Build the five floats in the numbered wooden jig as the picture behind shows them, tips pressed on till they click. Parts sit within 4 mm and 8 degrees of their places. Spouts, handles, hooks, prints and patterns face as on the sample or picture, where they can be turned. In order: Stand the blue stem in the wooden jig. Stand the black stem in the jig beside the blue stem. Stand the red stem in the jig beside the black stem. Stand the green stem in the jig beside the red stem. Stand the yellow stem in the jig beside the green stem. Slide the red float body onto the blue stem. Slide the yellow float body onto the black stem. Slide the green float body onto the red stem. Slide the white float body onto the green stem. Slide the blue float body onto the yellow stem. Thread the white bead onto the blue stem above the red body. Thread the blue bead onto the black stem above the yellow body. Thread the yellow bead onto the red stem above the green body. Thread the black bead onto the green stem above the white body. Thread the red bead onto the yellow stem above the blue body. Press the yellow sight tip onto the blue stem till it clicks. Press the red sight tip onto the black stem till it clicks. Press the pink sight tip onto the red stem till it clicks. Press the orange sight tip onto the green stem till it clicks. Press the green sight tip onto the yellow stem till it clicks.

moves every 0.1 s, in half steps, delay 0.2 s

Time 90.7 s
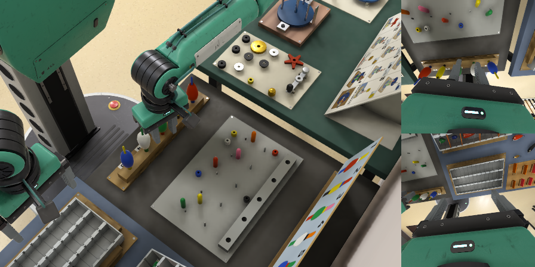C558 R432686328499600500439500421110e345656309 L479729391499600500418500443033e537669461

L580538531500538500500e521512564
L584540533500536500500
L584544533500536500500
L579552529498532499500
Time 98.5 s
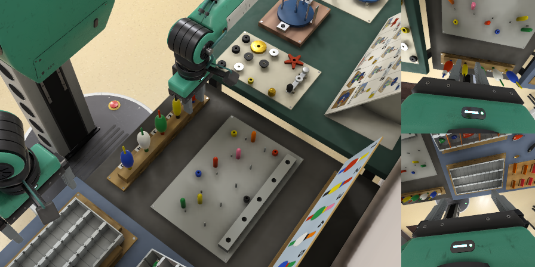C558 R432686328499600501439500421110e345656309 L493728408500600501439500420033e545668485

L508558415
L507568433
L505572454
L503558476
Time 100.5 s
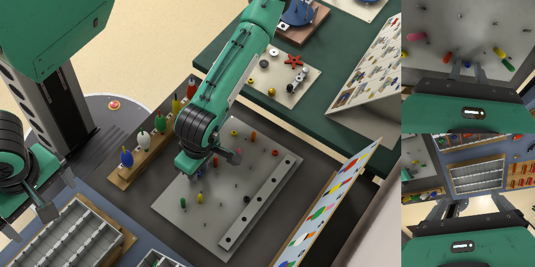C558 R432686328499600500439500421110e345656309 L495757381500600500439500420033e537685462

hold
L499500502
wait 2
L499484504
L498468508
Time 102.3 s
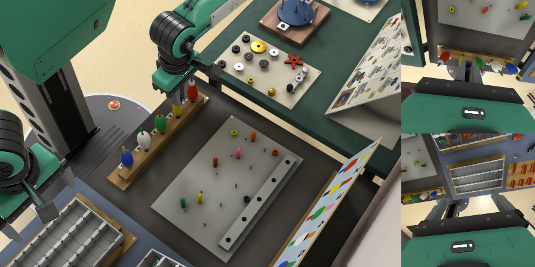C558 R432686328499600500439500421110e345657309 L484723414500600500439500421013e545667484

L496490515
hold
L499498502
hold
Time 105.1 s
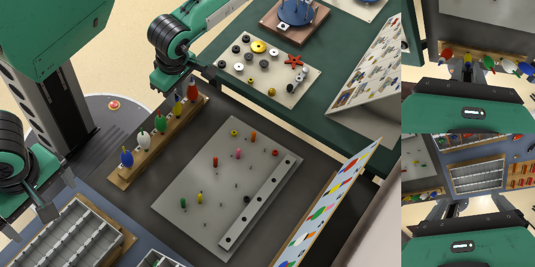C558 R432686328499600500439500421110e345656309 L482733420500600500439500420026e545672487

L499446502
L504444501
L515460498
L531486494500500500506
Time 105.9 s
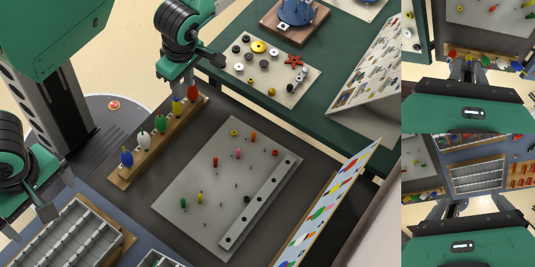C558 R432686328499600501439500421110e345656309 L488723418500600500439500421032e546666491

L583564480
L578566481
L567570484e499532504
L551570488e498532499
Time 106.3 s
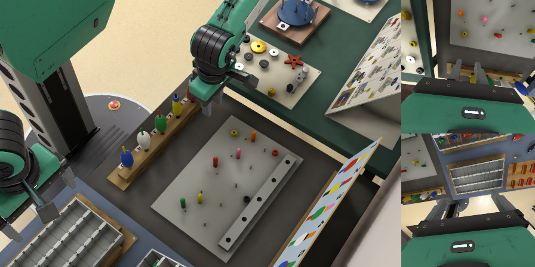C558 R432686328499600500439500421110e345657309 L506736413500600500439500421032e547673496

L531554492e499524498
L513536498
L502516501
hold
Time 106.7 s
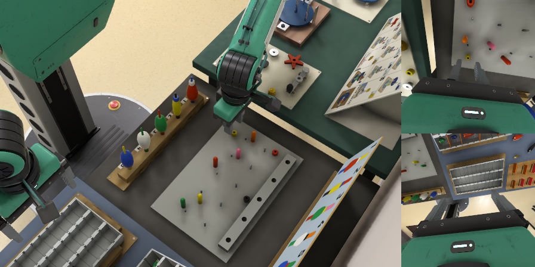C558 R432686328499600500439500421110e345656309 L518750410500600500439500420032e546680497

hold
hold
L499508502
L499520502
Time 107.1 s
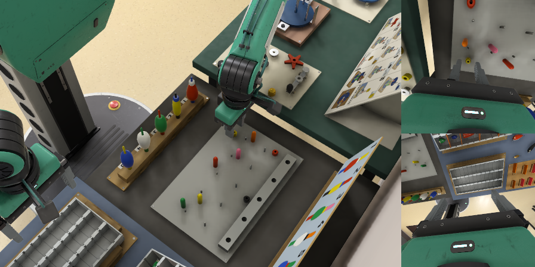C558 R432686328499600500439500421110e345656309 L518752410500600500439500421032e546681497

L499524502
L499522502
L499512502
L499504502
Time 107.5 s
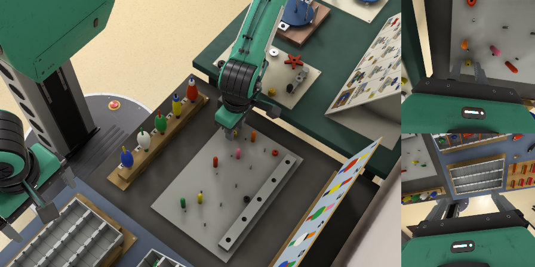C558 R432686328499600500439500421110e345656309 L518756410500600500439500420032e546683497

hold
L499498502500500500468
hold
hold
L499500502
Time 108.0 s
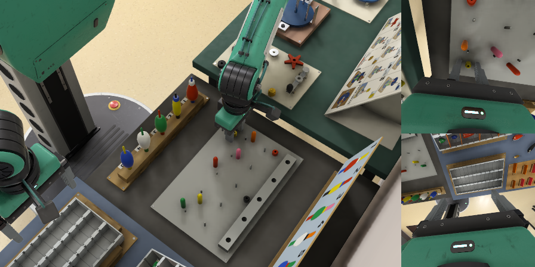C558 R432686328499600500439500421110e345656309 L518758410500600500439500420027e546684496

hold
hold
L498484501
L491466502
L471446500
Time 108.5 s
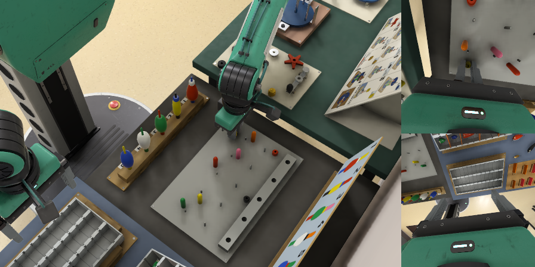C558 R432686328499600500439500421110e345656309 L518757410500600500439500420013e546684496

L451436498
L430432497e500466471
L420434498e497466460
L416436497e496468455
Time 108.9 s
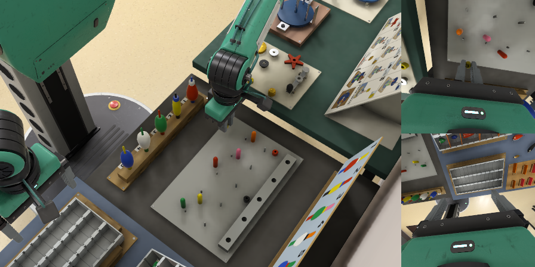C558 R432686328499600500439500421110e345656309 L510746409500600500439500421013e546680495

L414438496
L411438497
L413440498499500502500
L420442498
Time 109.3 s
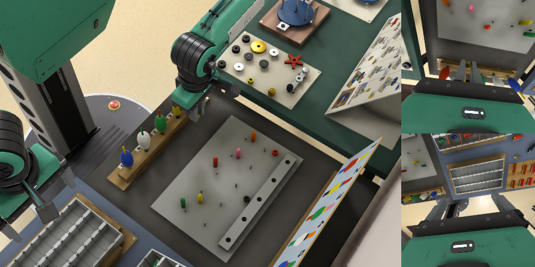C558 R432686328499600500439500421110e345657309 L492732408501600500439501421013e545672486

L430450497
L448464500
L468478501
L485488502
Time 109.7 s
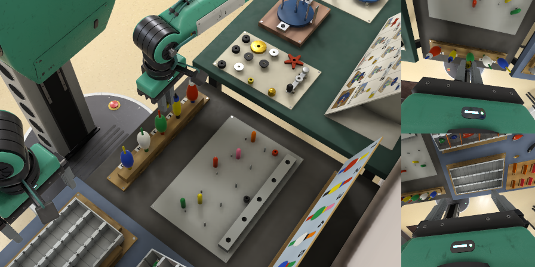C558 R432686328499600500439500421110e345657309 L476721407500600500439500421013e542666474

hold
hold
hold
L499510504
L496520505
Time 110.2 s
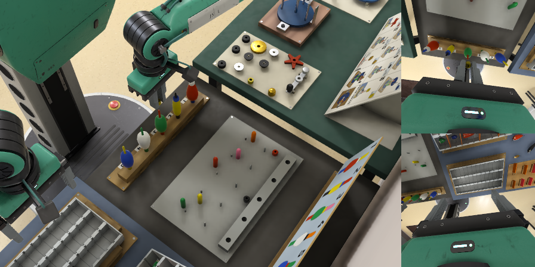C558 R432686328499600500439500421110e345657309 L473719407500600500439500420013e541664470

L496526505
L499526504
L499522502
L499518502
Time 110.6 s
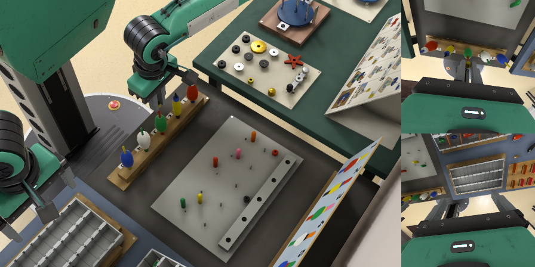C558 R432686328499600500439500421110e345657309 L472723407500600500439500420013e541666470

hold
L499502504
hold
hold
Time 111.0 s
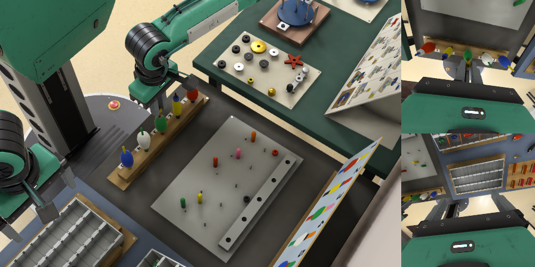C558 R432686328499600500439500421110e345657309 L472727407500600500439500420013e541669470

L499510502
L499520502
L499526502
L499524502500500500512
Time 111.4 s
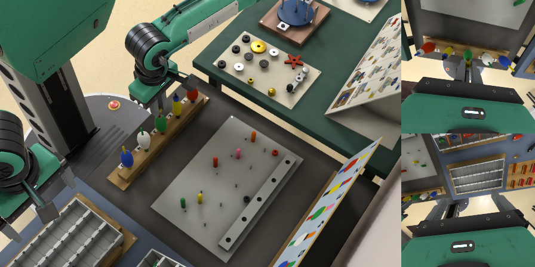C558 R432686328499600500439500421110e345657309 L472728407500600500439500420013e541669470

L499516502
L501506502
hold
hold
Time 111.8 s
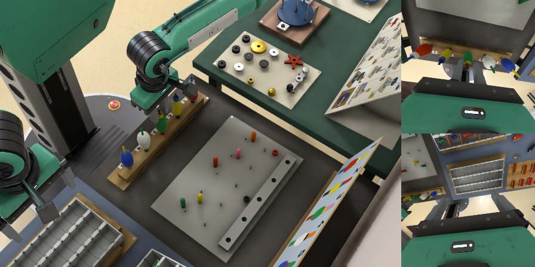C558 R432686328499600501439500421110e345657309 L472733407500600500439500420025e541673470

hold
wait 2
L499484502
L499466502e501474502
L499444502
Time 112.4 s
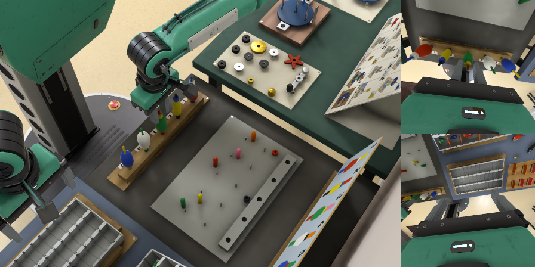C558 R432686328499600500439500421110e345657309 L472733407500600501439500420025e541673470

L499434502
L504444499
L510460493500500500507
L529484479
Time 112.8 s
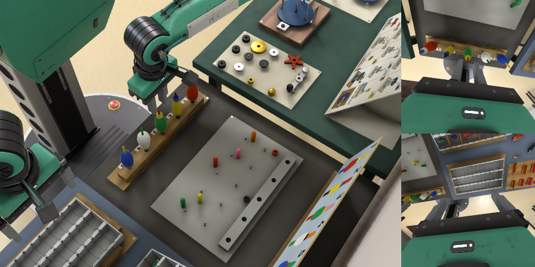C558 R432686328499600501439500421110e345657309 L472721407500600500439500421025e541666470

L545506465
L559526453
L567538447
L570544443
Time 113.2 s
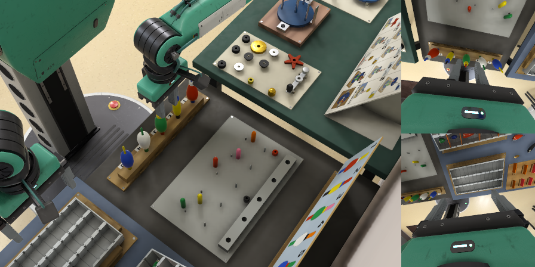C558 R432686328499600500439500421110e345657309 L480719401500600501439500420032e541664471

L570546443e497520489
L570546443
L568544445
L569546443
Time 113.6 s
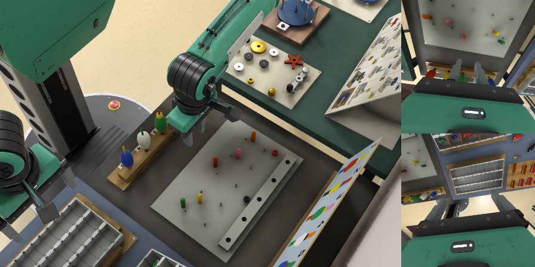C558 R432686328499600500439500421110e345657309 L495729388499600501439500420032e541670470

L571546441
L571548441
L568548445e483526466
L559548453e481520463
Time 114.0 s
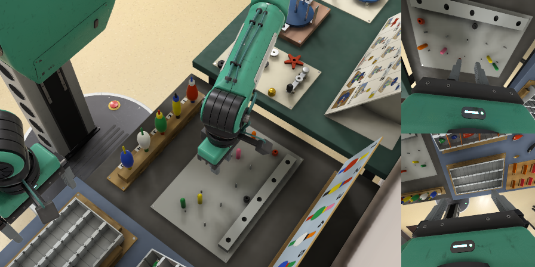C558 R432686328499600500439500421110e345657309 L510739375499600501439500420032e539676465

L551544459
L533538472
L517526484
L507514496
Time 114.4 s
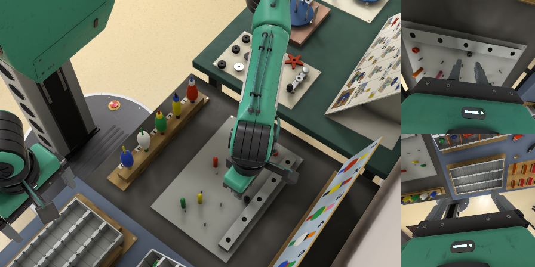C558 R432686328499600500439500421110e345656309 L523749365499600501440500420032e535681457

hold
hold
hold
hold
hold
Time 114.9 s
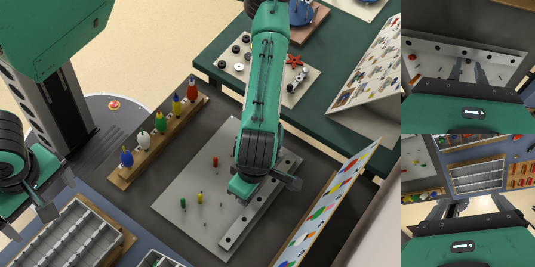C558 R432686328499600500439500421110e345656309 L524752364500600500439500420032e534683456

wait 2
L497506503
L497518503
L499524504
L499520502
L499512502
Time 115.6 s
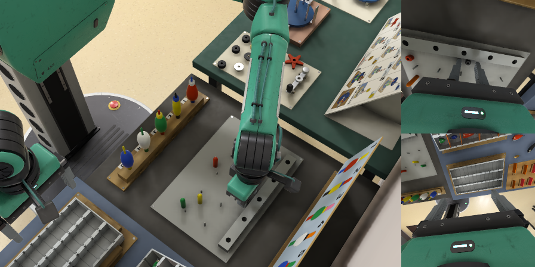C558 R432686328499600500439500421110e345656309 L524755364500600500439500420032e534684456

hold
hold
L499498502498500499468
hold
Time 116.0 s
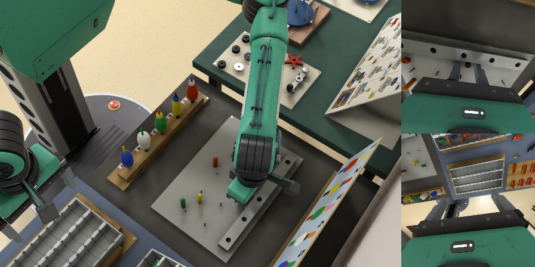C558 R432686328499600501439500421110e345656309 L524757364500600500439500420032e534686456

L499498502500500500500
hold
hold
hold
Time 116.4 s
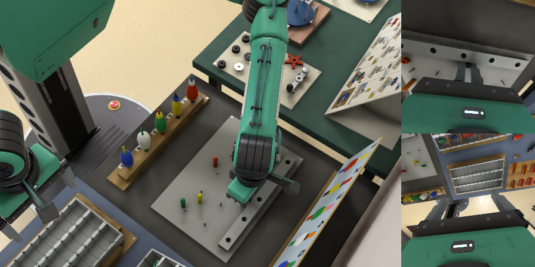C558 R432686328499600500439500421110e345656309 L524757364500600500439500420013e534686456

L497484503
L492468506
L475454516
L455448527
L438446536e511466513
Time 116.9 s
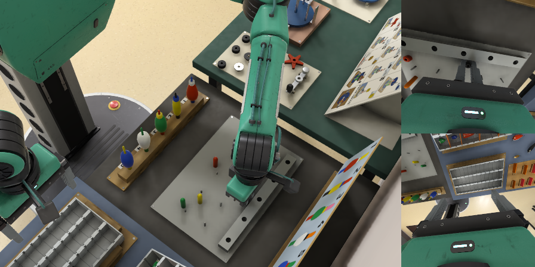C558 R432686328499600501439500421110e345656309 L523754364500600500439500420013e534685456

L424446541
L419452543
L414454544
L416456545
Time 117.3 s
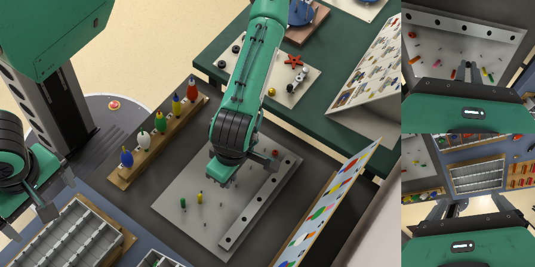C558 R432686328499600501439500421110e345656309 L511743371501600499439500420013e537678460

L416456545e501474498
L416456545
L414454544
L416456545
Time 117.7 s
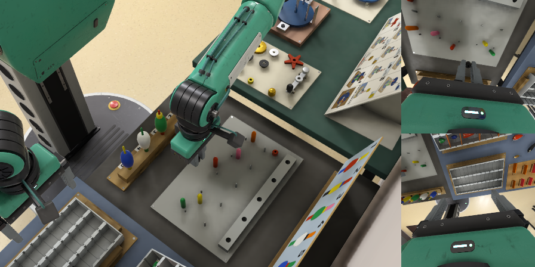C558 R432686328499600501439500421110e345656309 L493734380500600499439500420013e538673462

L419456543
L424460541
L434466535
L451474525
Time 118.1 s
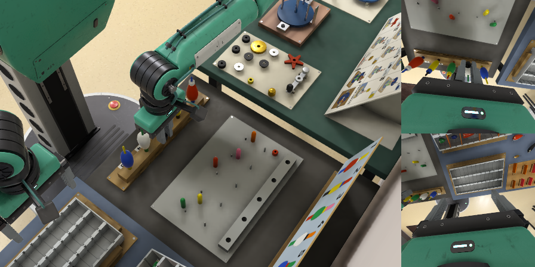C558 R432686328499600501439500421110e345656309 L475725389500600500439500420013e536668459

L468482516
L485492510
Le500494500
hold
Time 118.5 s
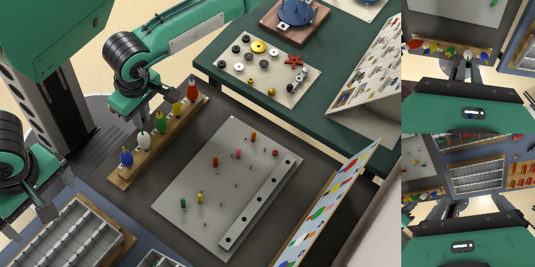C558 R432686328499600501439500421110e345656309 L464719395500600500439500420013e534665455

hold
L499508504
L497520503
L499526504
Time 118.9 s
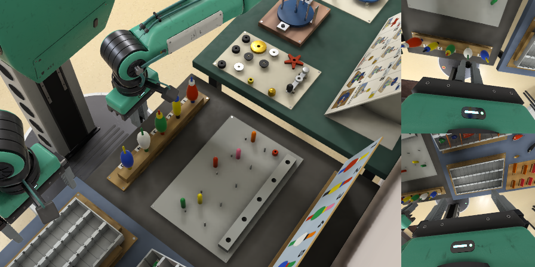C558 R432686328499600500439500421110e345656309 L463719395500600500439500420013e534664455

L499526504
L499524504
L499518502
L499508502
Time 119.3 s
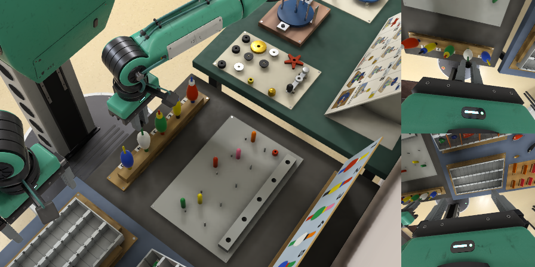C558 R432686328499600501439500421110e345656309 L463724395500600500439500420013e534667455

L499502502
hold
hold
L499510504
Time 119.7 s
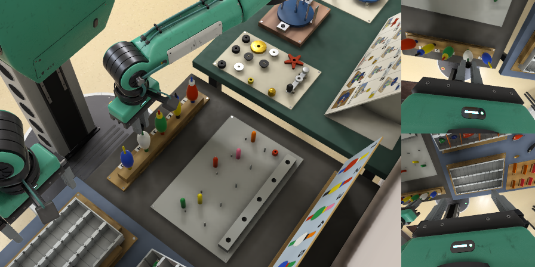C558 R432686328499600500439500421110e345656309 L463727395500600500439500420013e534669455

L499520504
L499526502
L499524502500500500512
L499516502
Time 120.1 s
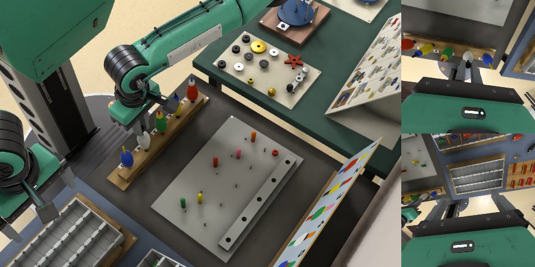C558 R432686328499600500439500421110e345656309 L463730395500600500439500420013e534670455

hold
hold
hold
L501482502
L501464502
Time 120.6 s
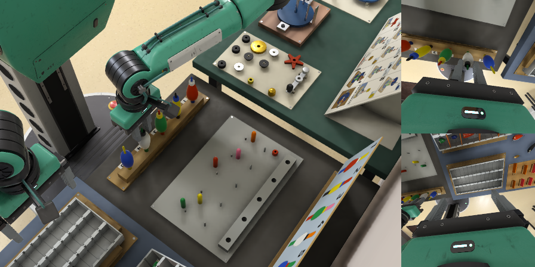C558 R432686328499600500439500421110e345656309 L463733395500600500439500420025e534673455

L499444504
L499434504
L508442502
L520460502500500500508
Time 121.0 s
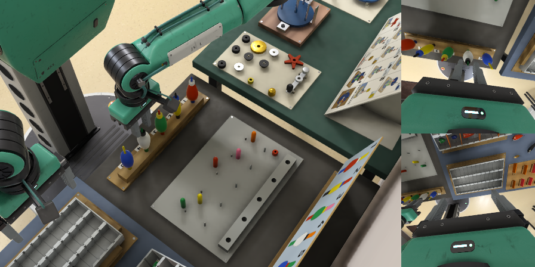C558 R432686328499600501439500421110e345656309 L463726395500600500439500420025e534669455

L543484502
L566504502e521500543
L586520504
L594528504
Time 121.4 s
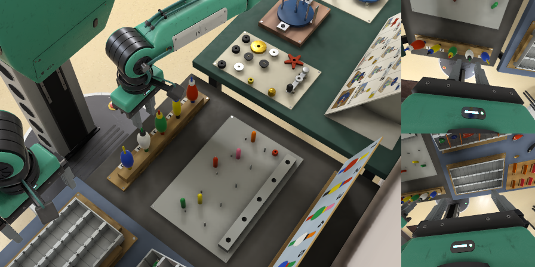C558 R432686328499600501439500421110e345656309 L468718395500600500439500421033e536665459

L597534503
L597536503
L597536503
L598538505
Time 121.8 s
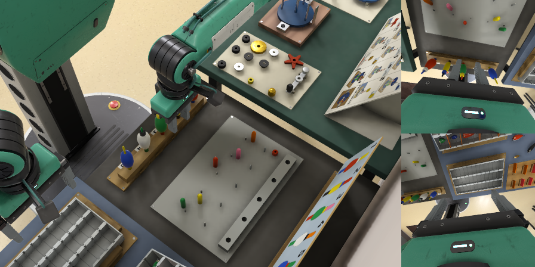C558 R432686328499600500439500421110e345656309 L487723395499600500439500421033e541668471

L599536503
L597536503e507512533
L595536502
L597536503
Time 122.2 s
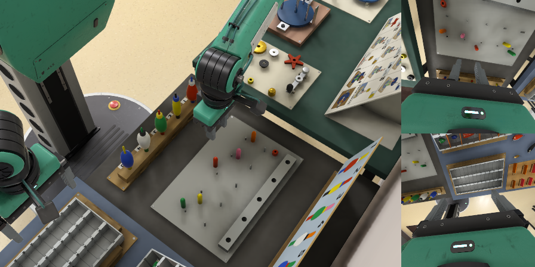C558 R432686328499600500439500421110e345656309 L509732395499600500439500421033e544674481

L594542504
L591544503
L578548504
L558550502
